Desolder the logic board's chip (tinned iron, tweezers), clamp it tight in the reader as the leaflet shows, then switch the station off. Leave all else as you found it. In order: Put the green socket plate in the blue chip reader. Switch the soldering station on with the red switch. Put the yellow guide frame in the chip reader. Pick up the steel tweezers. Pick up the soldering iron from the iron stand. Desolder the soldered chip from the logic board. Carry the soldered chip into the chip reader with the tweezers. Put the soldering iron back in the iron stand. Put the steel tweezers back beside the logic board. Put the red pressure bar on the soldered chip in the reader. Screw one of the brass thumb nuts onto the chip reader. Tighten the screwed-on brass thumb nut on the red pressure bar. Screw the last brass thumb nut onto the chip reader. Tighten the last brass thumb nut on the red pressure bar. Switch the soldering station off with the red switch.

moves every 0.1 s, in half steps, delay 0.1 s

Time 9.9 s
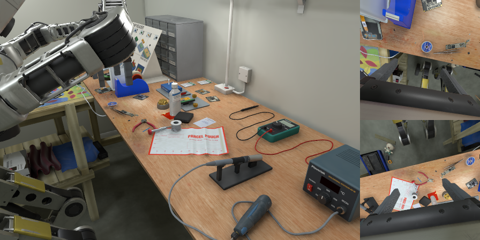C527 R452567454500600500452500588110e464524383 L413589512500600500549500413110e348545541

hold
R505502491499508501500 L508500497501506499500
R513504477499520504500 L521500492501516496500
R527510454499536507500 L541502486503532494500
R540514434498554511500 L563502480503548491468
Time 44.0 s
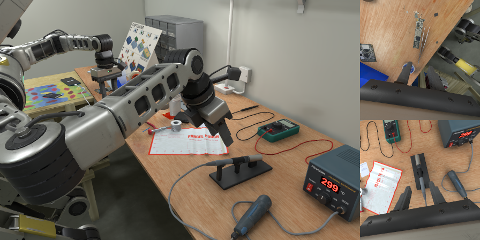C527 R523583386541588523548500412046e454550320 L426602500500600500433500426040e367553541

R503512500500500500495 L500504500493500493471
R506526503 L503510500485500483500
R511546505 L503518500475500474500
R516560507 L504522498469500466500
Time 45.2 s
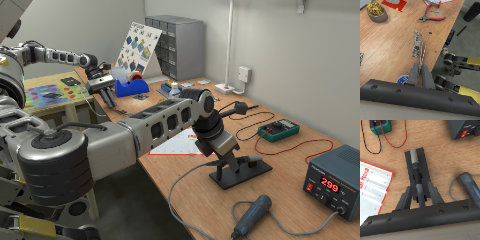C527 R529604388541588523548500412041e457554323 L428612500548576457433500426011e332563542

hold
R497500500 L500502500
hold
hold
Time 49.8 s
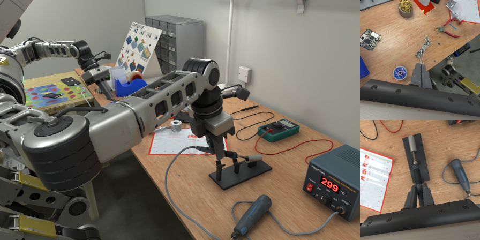C527 R520593384521597512548500412015e459550325 L427601499548586483478493403001e339560543

R456472550501486499500 L498484476492450517500e561484502
R451482572503484497500 L499490472491452516500
R448490585504482496500 L499494469491452516500
R445496591504480496500e518484528 L498498468489452515500
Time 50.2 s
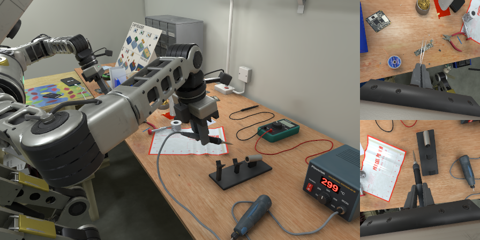C527 R510587393520597514556500417015e459548327 L427597494540591495516488402001e352558543

R444500592504478496500 L499500466488452513500
R444504592505480494500 L499502466486452512500
R446510589505480494500 L499504466486452512500
R452526578506480497500 L499508469486452509500
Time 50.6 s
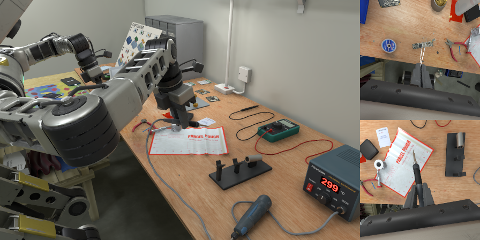C527 R498587413522596520567500426015e464546334 L427597486532595500550483415001e365556542

R460542566506482497500 L499512469485454508500
R472546548506486497500 L499512475486464506500
R481536529503490497500e507506512 L499508483492476503500
R491520513501494499500e503500506 L500504492496488502500
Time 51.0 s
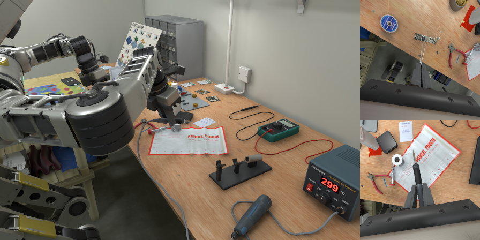C527 R489594427522594526576500436015e468547341 L427599480526597499576479438001e373557539

hold
hold
hold
hold
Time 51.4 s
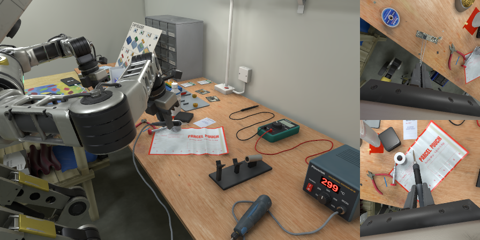C527 R488597429522594527578500438015e469547342 L427599479525597499579479442001e374557539

hold
hold
hold
hold
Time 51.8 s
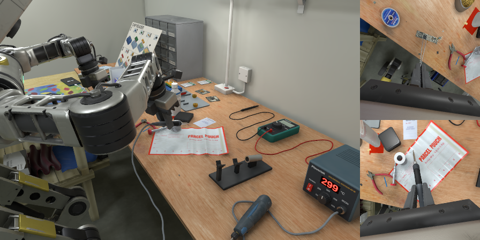C527 R488597429521594527578500438015e469547342 L427599479525597499579479442001e374557539

hold
hold
hold
hold
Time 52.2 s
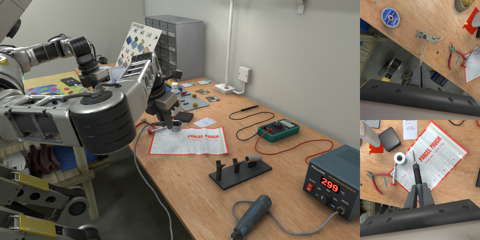C527 R488597429522594527578500438015e469547342 L427599479525597499579479442001e374557539

hold
hold
hold
hold
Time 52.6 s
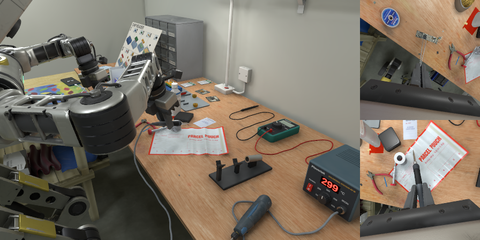C527 R488597429522594527578500438015e469547342 L427599479525597499579479442001e374557539

hold
hold
hold
R501504499
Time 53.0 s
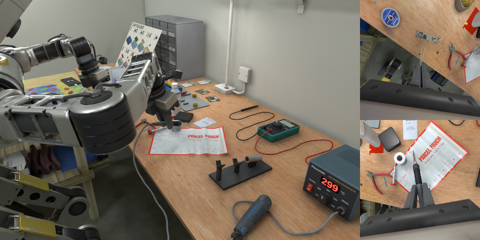C527 R488597429522594527578500438015e469547342 L427599479525597499579479442001e373557539

R503506500
R503510500
R501510501
R500508500
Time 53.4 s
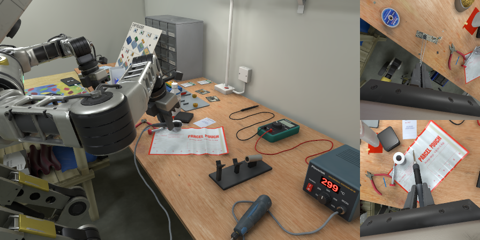C527 R488598429521594527578500438015e469548342 L427599479525597499579479442001e374557539

R500504500
hold
hold
hold
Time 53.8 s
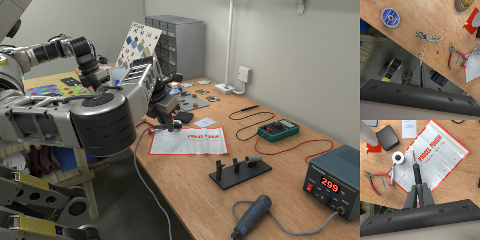C527 R489599429522594527578500438015e469548342 L427599479525597499579479442001e374557539

L500500500500500500509
hold
hold
hold
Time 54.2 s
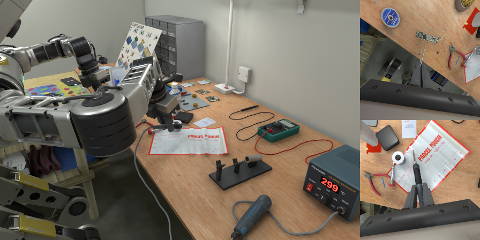C527 R489599429522594527578500438015e469548342 L427599479525597499579479442002e374557539

hold
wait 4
R500494500
R499486501500498500500
R492470512499488501500
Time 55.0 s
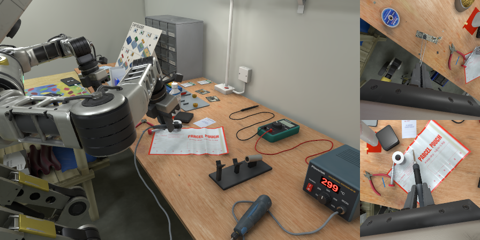C527 R489599429521594527578500438015e469548342 L427599479525597499579479442002e374557539

R485458525497474503500
R475460545496456502500
R464468559494444503500
R456480571493438502500
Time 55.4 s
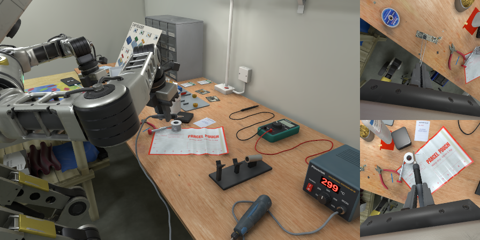C527 R485592434515595529589500454015e470545346 L427599479525597499579479442002e374557539

R454490575493436502500
R454498575493436502500e513490583
R454500575493436499500
R454500575494436497500
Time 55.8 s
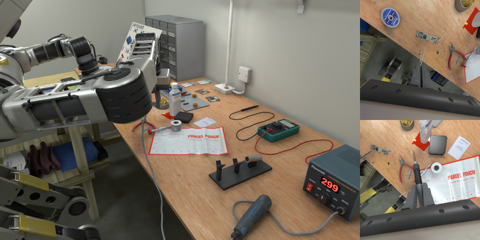C527 R476589450500596527600501499015e474543363 L427599479525597499579479442002e374557539

R456502574493438499500
R458510571494438497500
R460518569494438497500
R466528556496446496500
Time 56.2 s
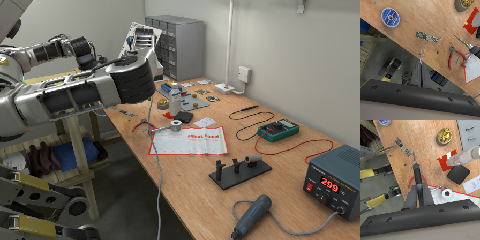C527 R466590466490598519589500545015e473544383 L427599479525597499579479442002e374557539

R476534540496458496500
R489528520500476497500
R496518507
hold
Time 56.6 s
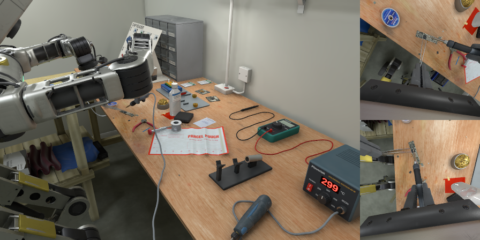C527 R460596475487598512571500571015e471547396 L427599479525597499579479442002e374557539

R500502500500500500500
hold
hold
L500502500
L501504501
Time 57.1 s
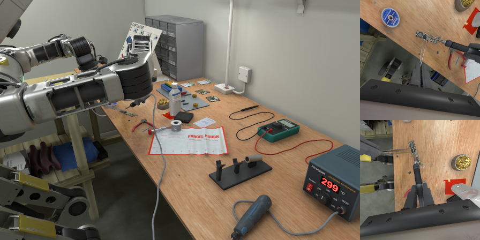C527 R460597475487598513570500571015e471547396 L427599479525597499579479442002e374557539

R500500500 L501506501
R500502500 L501506501500498500500
L501506501
R501502499
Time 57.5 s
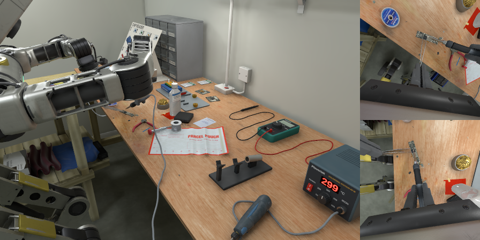C527 R460597475487598513570500571015e471547396 L427600479525597499579479443002e373558539

R501502499 L500502500
R500504500 L500502500
L501502499501500501500
R499502499
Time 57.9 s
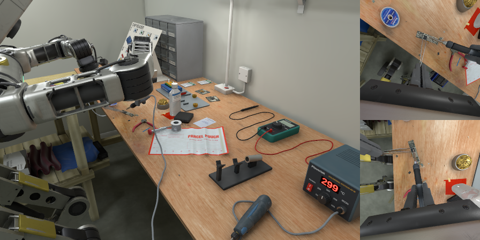C527 R460598475487598513570500571015e471548396 L427601479525597499579479443002e373558539

R499502499 L501500499504502504500
L501500499504504507500
R500502500 L503500497507504510500
R501502499 L503500497507504510500
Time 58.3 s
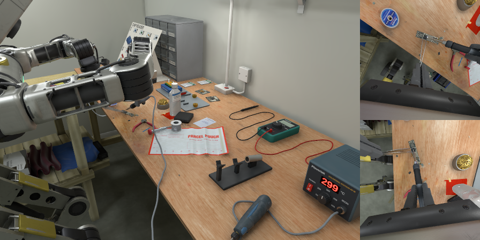C527 R460598475487598513570500571015e471548396 L428601479521598502579484441002e376558538

R501504499 L503500497507504510500
R500502500499500499500 L504500498507504510500
R500502500 L504500498509504511500
L503500497509504511500
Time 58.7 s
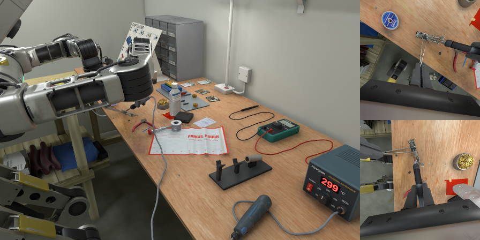C527 R460599475488598512570500571015e471548396 L428601478514599507578493438002e382556535

L501500499507502507500
R499502499 L503500500504502504500
L501500499
R500500500
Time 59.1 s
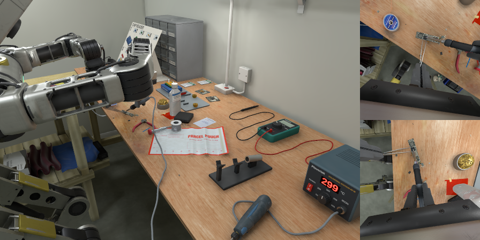C527 R460599474488598512570500571015e471548396 L429601478509599511577500436002e386555533

hold
hold
R500500500 L500500500500500500490
R500502500
R500504500
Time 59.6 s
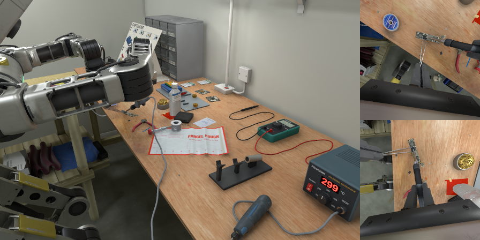C527 R460599474488598512570500571015e471548396 L429601478509599511577500436001e386555533

R500504500
R500504500
R500504500
hold
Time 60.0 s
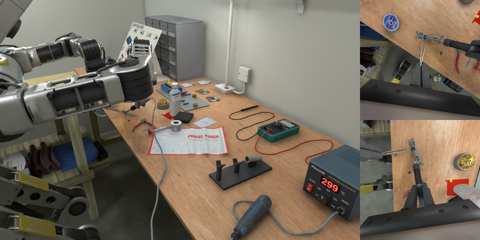C527 R460600474488598512570500571015e471549396 L429601478509599511577500436001e386555533

R500502500
hold
hold
hold
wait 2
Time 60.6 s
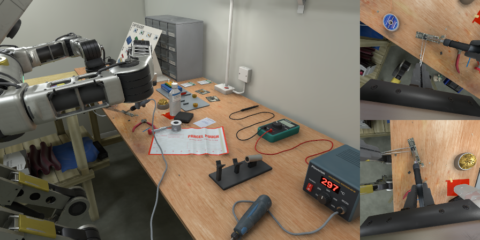C527 R460601474488598512570500571015e471549396 L429601478509599511577500436001e386555533

hold
hold
R500500500
hold
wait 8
